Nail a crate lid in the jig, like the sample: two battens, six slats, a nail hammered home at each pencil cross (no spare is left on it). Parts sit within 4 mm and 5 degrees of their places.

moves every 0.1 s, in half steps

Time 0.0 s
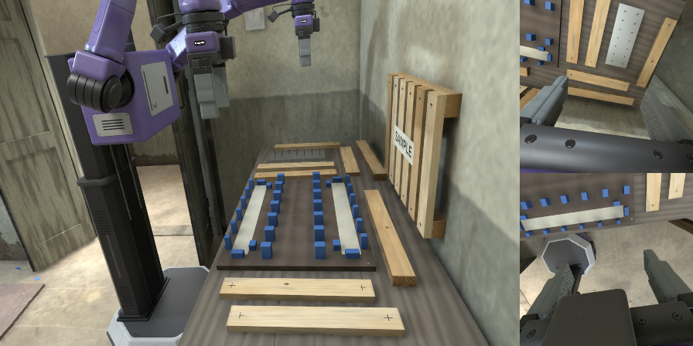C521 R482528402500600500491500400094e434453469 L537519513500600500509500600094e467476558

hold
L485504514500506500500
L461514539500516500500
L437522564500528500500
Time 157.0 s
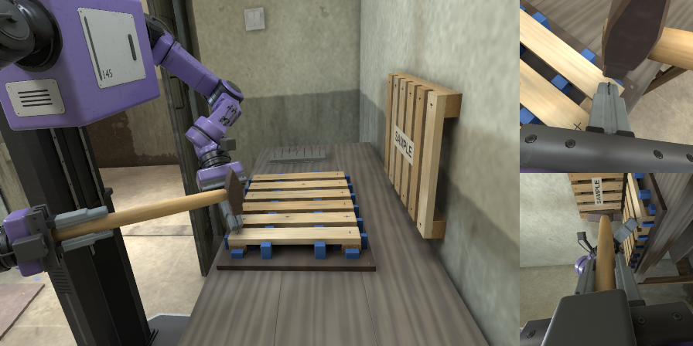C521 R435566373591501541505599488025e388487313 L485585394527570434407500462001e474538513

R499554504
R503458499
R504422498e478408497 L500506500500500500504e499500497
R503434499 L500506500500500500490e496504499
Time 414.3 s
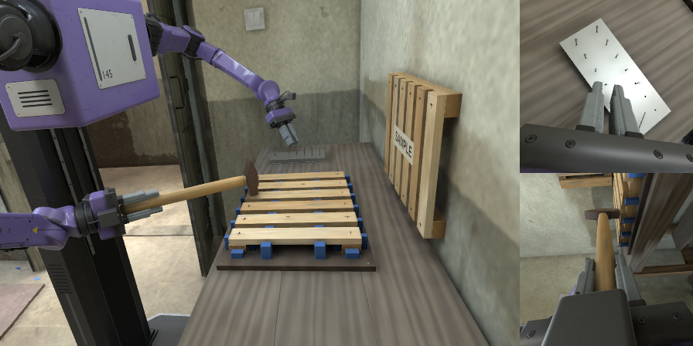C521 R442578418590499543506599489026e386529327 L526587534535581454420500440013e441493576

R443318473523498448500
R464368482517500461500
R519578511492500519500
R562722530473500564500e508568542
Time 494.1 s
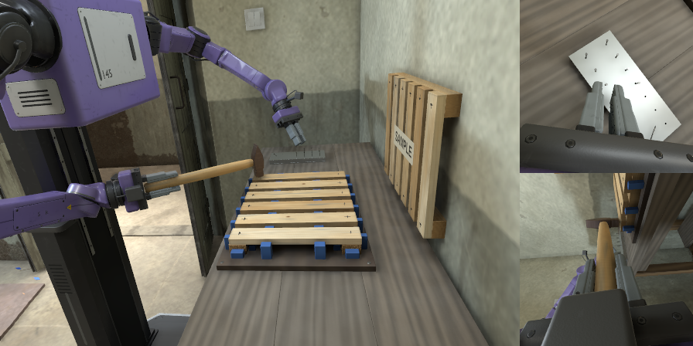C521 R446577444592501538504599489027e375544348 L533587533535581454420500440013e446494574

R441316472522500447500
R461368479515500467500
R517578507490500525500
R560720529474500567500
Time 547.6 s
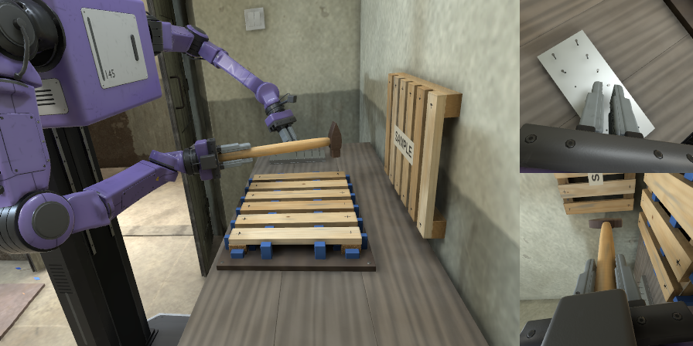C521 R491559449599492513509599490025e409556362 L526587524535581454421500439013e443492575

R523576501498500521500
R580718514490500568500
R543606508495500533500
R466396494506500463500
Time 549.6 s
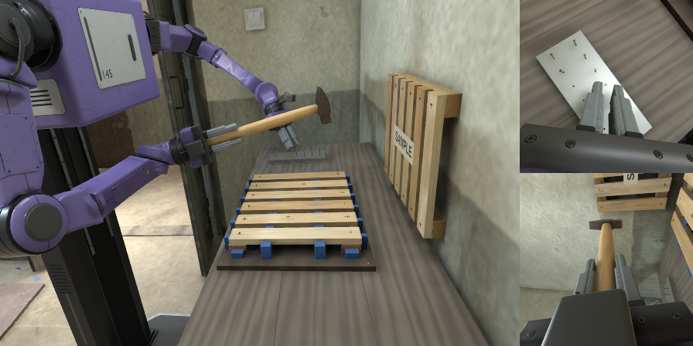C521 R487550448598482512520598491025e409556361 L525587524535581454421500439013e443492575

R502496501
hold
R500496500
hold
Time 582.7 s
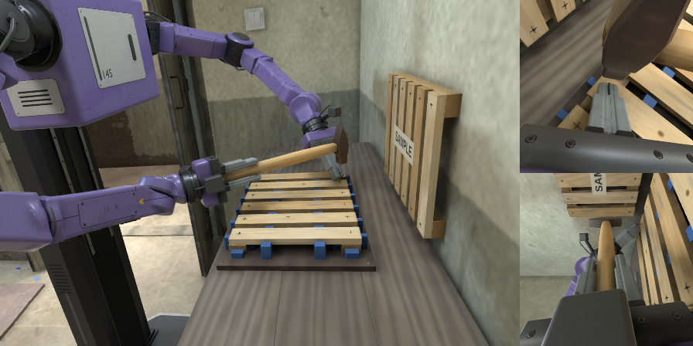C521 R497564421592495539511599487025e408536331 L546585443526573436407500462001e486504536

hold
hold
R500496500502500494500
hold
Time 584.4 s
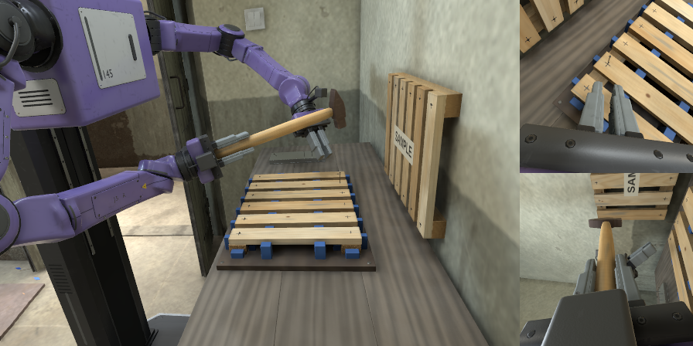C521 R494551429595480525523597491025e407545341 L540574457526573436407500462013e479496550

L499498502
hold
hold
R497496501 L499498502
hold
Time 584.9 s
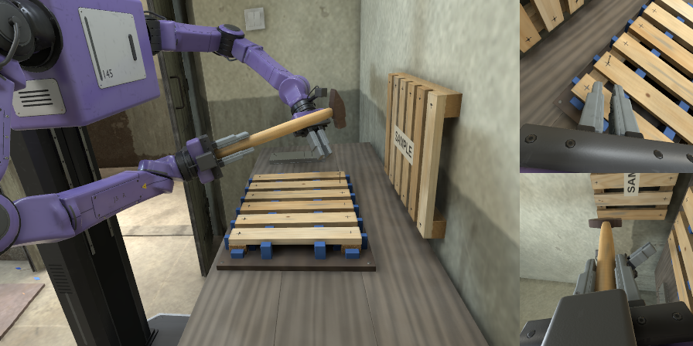C521 R494551429595480525523597491025e407545341 L540574457526573436407500462013e479496550

hold
hold
hold
hold
R500482500504500491500
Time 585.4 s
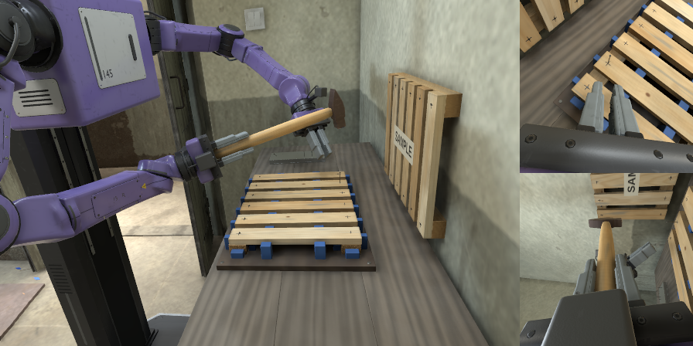C521 R494551430595480525523597491025e407545341 L540574458526573436407500462013e478496551

R501468498505500486500
R501468498
R501502498502500497500
R498638499490500539500
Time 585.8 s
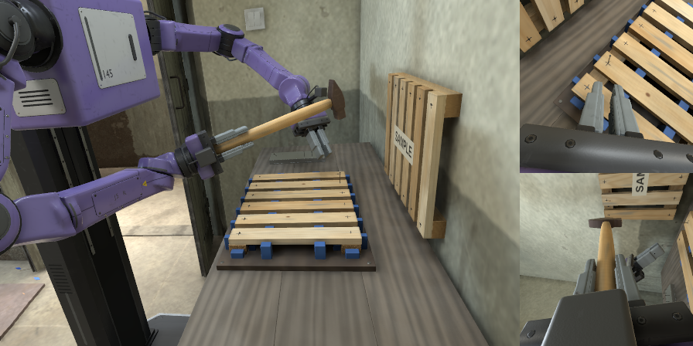C521 R494548429594477525526596493025e408545341 L540574458526573436407500462013e478496551

R493742500483500571500
R493628500491500535500e482510512
R498426499506500473500e499498497
R500344500512500455500
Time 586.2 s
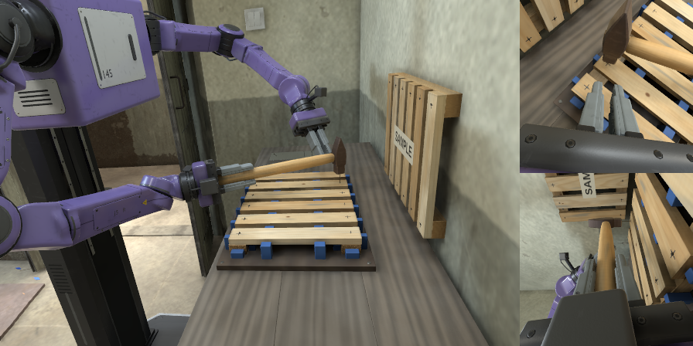C521 R494568429597497526506599487025e405547342 L540574458526573436407500462013e478496551

R503360499
hold
hold
hold
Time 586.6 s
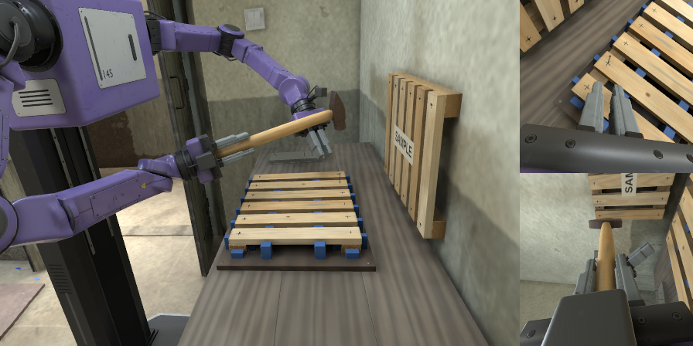C521 R494551429595482525521597492025e406545341 L540574458526573436407500462013e478496551

hold
R500496500502500494500
hold
hold
R479482495505500489500 L500502543503494502500
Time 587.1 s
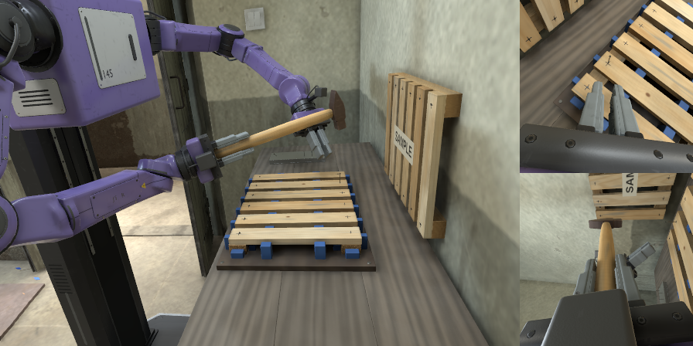C521 R494551429595481525521597492025e406545341 L540574458526573436407500462013e478496551

R463470490507500486500 L498506588505490503500
R462470489 L496508626507486505500
R479502495503500499500 L494510641505486503500
R523638509490500539500 L494510644505486503500
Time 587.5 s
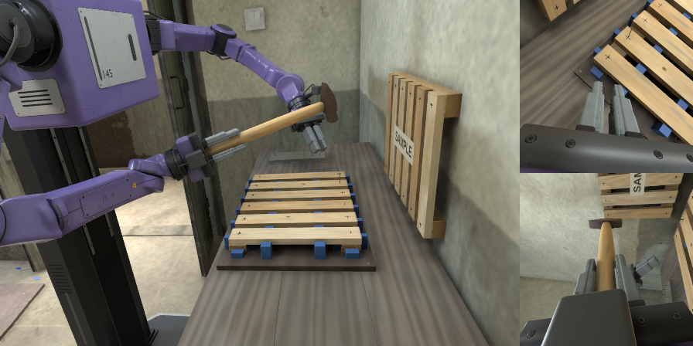C521 R489549428595479525523597494025e404544339 L540575476529575441410500456013e471495558

R553738514482500570500 L496512645507486505500
R527614506492500529500 L499512644507486505500
R478402493510500463500e493490486 L499512644507486505500
R451320486514500444500 L499510644508486503500
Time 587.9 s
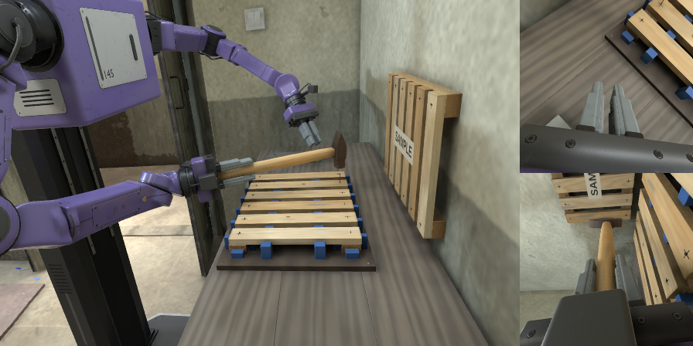C521 R493561429596492525511599491025e405546342 L540577499532578445414499449013e461494567

R467368492512500457500 L494508644508486503500
R514576505495500518500 L494508644508486503500
R549720514484500566500 L498516641507486505500
R529608508493500532500 L501538626507488505500
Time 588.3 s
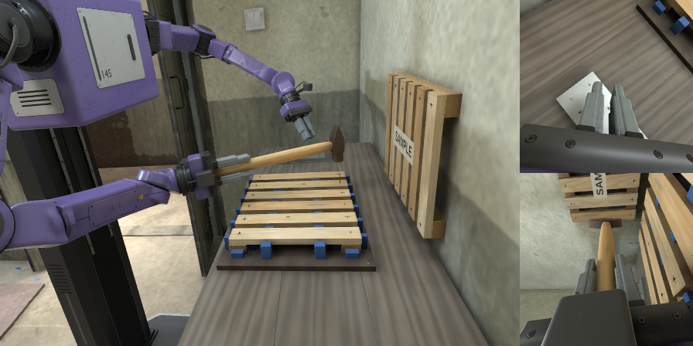C521 R494570429597501525502599488025e405546342 L539579521534580451418500443013e452493572

R481400492509500465500 L501558605505490503500
R456320487514500444500e485476465 L497552568
R468368490512500457500e489486480 L495532535
R512582503495500521500
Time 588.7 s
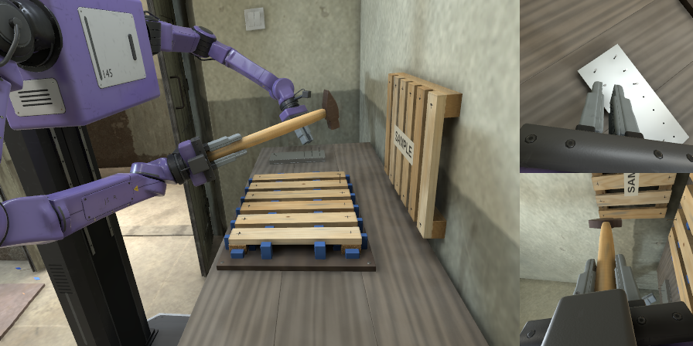C521 R490551428595479525523597494025e404544340 L539586532535581453420500440013e452494572

R544728513483500568500
R520614506491500530500
R468400490510500463500e487486479
R444318483516500445500
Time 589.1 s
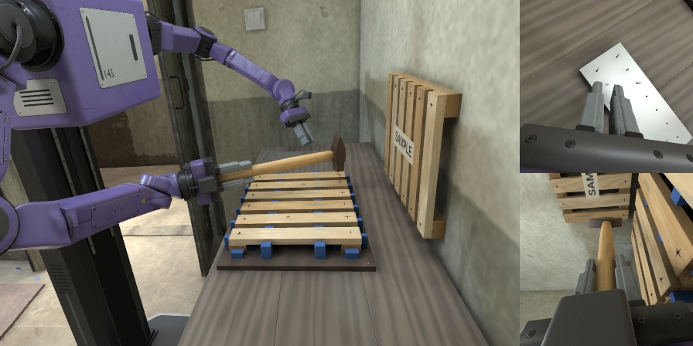C521 R492563429596492525510599491025e405547342 L539587533535581453420500440013e452494572

R465364488512500457500
R522576507495500518500
R566724521483500568500
R537616510492500533500
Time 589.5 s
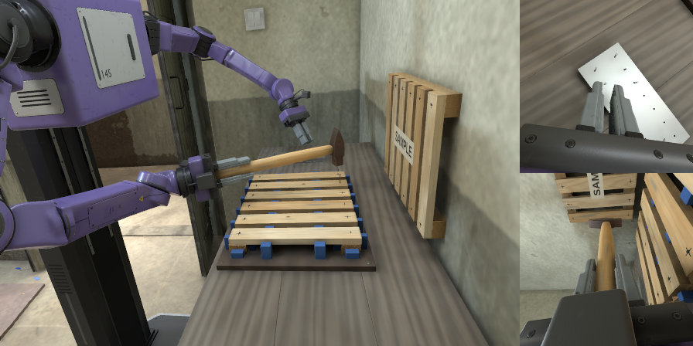C521 R494571429597501525502599488026e404546342 L539587532535581454420500440013e452494572

R476408493510500468500e488488482
R441330484513498449500
R452350485
hold
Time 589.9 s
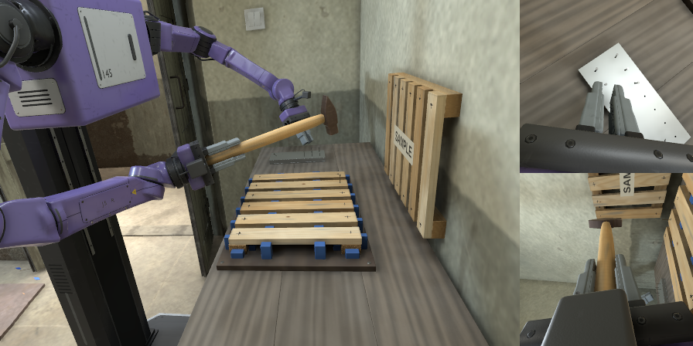C521 R488552427595479525523597494025e403545340 L539586532535581454420500440013e452494572

hold
R502488501
hold
hold
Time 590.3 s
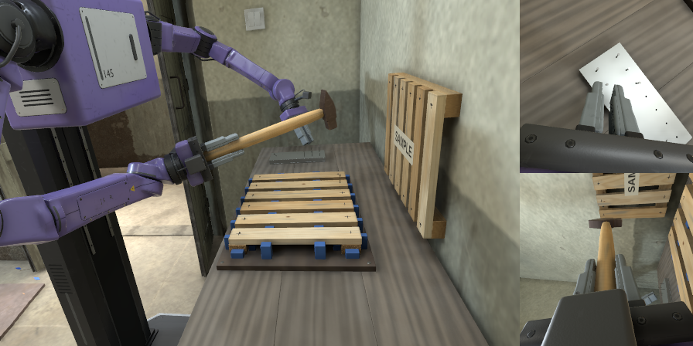C521 R488551428595479525523597494025e403544339 L539587533535581454420500440013e452494572

hold
R498496499503500492500
hold
hold
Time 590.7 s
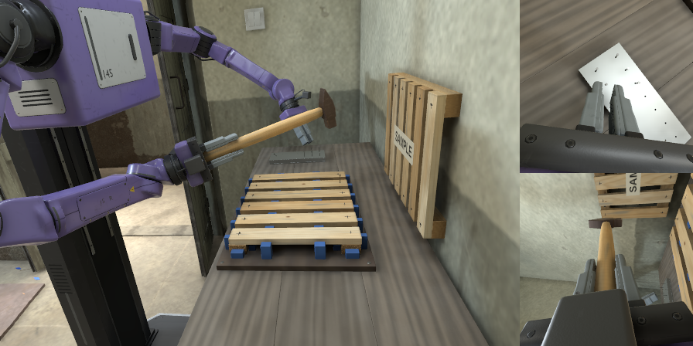C521 R488551427594478525524597495025e403544339 L539587533535581454420500440013e452494572

L499500497
hold
hold
R500496500
hold
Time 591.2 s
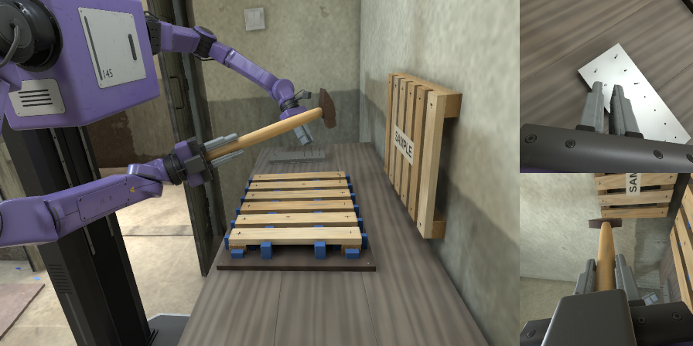C521 R488551427594478525524597495025e403544339 L539587532535581454420500440013e452494572

hold
R497490501500500493500
R503508502499500497500
R540634513489500538500
R567738522482500570500
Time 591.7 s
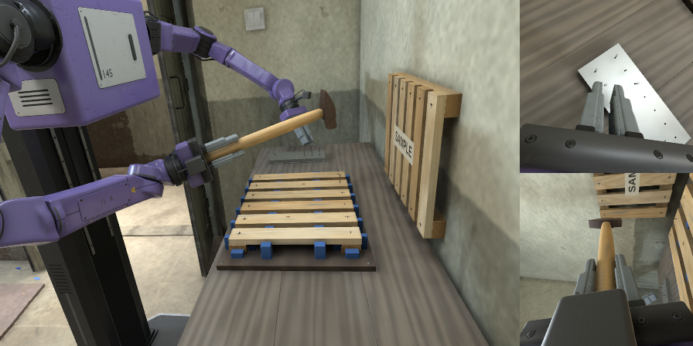C521 R489554428595482525521598493025e403545340 L539587532535581454420500440013e452494572

R532614510491500530500
R470400491510500463500e489486480
R439320483514500444500e473472458
R459364486512500457500e484482474
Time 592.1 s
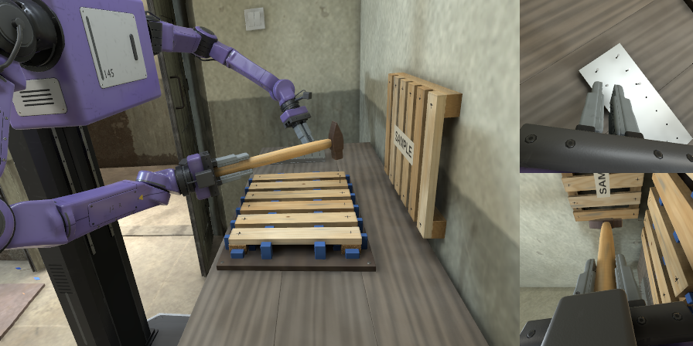C521 R491558428596486525516598492025e403545341 L540587532535581453420500440013e452494572

R517578507495500518500
R563722521483500568500
R535610512493500532500
R472398491509500465500
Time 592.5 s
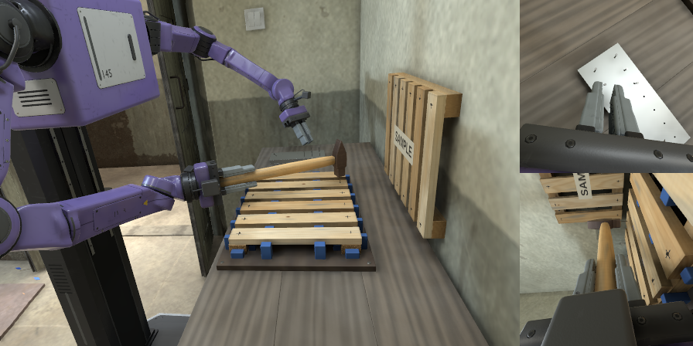C521 R495573430597499525504599489026e405548345 L539587532535581454420500440013e452494572

R438318482516500445500
R457364485512500457500
R518576505495500518500
R566722521483500568500e518536551
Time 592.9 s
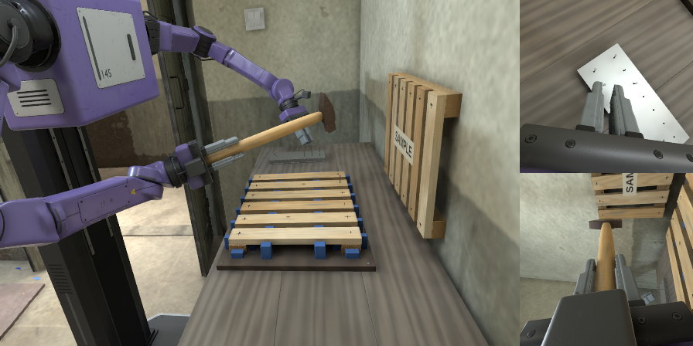C521 R489555428595482525520598493025e404545340 L539586532535581454420500440013e452494572

R535610512493500532500e502520526
R471398492511500462500e484488482
R438318482515498442500
R457366485510500461500
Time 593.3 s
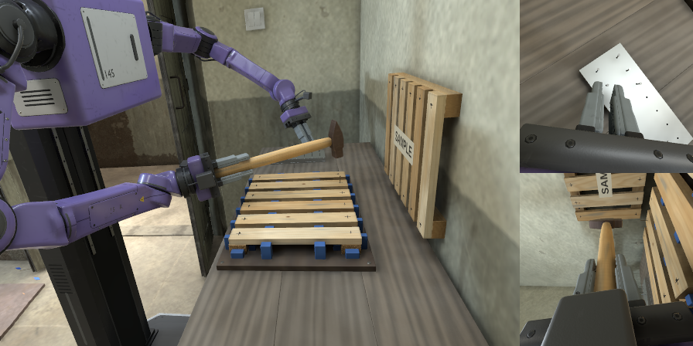C521 R491559429595484525518598492025e403546341 L539587532535581453420500440013e452494572

R518578505493500524500
R564722520483500568500
R535610512493500532500
R471398492510500463500e489486480
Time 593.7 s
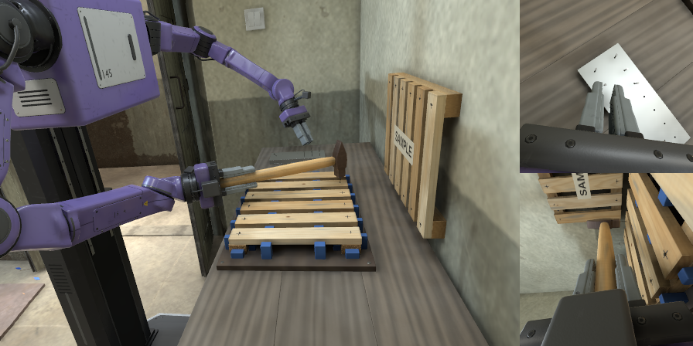C521 R496573430597499525504599489026e405548345 L539587532535581454420500440013e452494572

R438318482516500445500e473472458
R457364485513500456500
R518574505496500517500
R566720521483500568500
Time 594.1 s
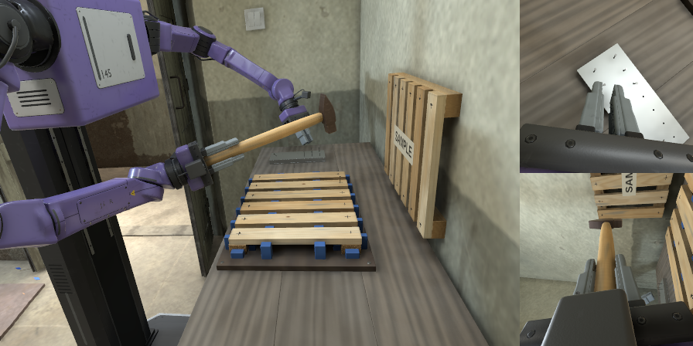C521 R489556428595481525521598494025e402545341 L539586532535581454420500440013e452494572

R535608512491500535500
R474394492509500470500
R438312482512500450500
R457358485510500463500
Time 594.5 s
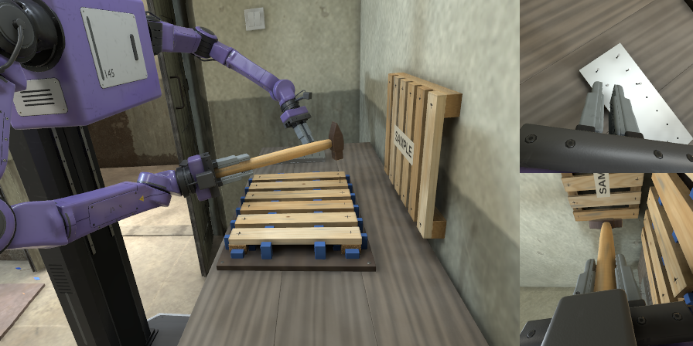C521 R491559429596487525516598492025e403545341 L540587532535581453420500440013e452494572

R520570506493500524500e502512516
R569716520483500568500
R540612513492500533500
R476408493510500468500
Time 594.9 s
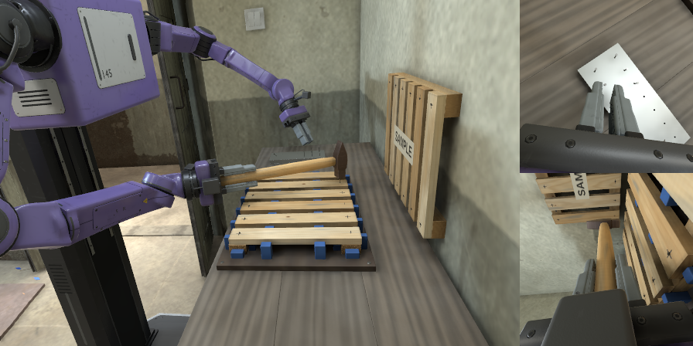C521 R496572430597502525501599488026e405548345 L539587532535581454420500440013e452494572

R438332482515498450500
R449348482
hold
R494474498502500489500
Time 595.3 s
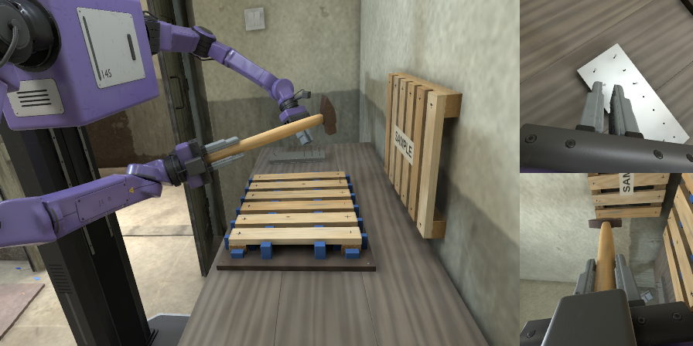C521 R488552427595481526521598494025e402544339 L539586532535581454420500440013e452494572

hold
R502494501
hold
hold
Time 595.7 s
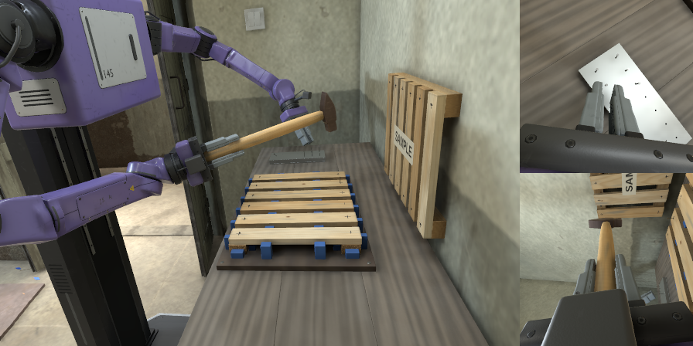C521 R488551428595481525521598494025e402544339 L539587532535581454420500440013e452494572

hold
hold
hold
R500494500
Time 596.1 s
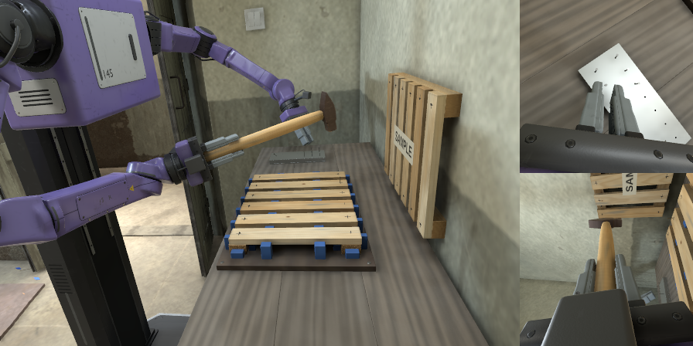C521 R488551428595481525521598494025e402544339 L539587532535581454420500440013e452494572

hold
hold
hold
R498488499501500491500
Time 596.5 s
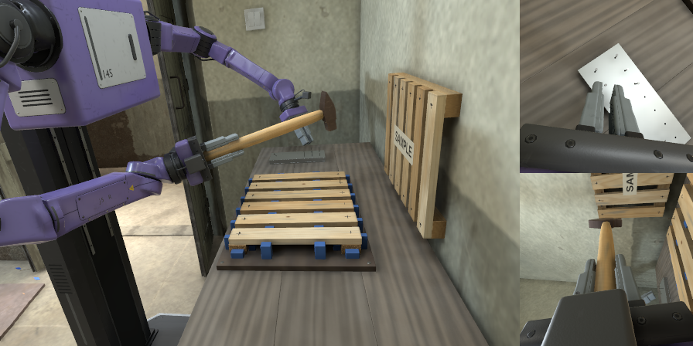C521 R488551428595481525521597494025e402544339 L539587532535581454420500440013e452494572

R504508501499500497500e494506505
R543632512490502537500e506526533
R570734521482502572500e533538554
R534610511493502532500e526514518
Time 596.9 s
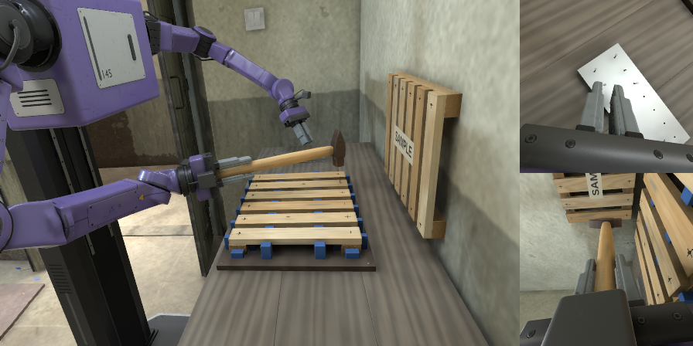C521 R495571429597503525500599488026e403547343 L539587532535581454420500440013e452495572

R470400491509500465500
R436322483514498444500
R456366487512498457500
R520576506496500519500
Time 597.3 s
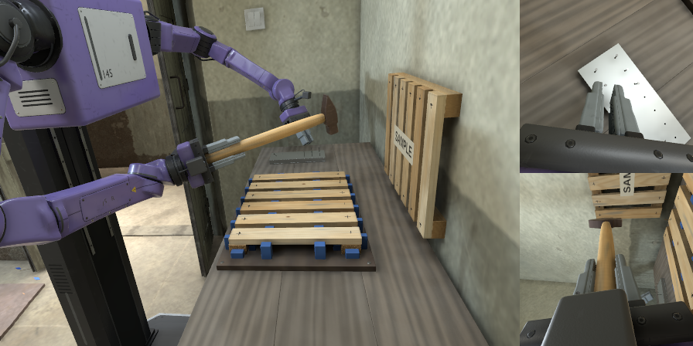C521 R489553428595481525521598493025e404544339 L539586532535581454420500440013e452495572

R566720521483500568500
R535610512493500532500
R470398491510500463500e486486478
R436320480514500444500e470470455
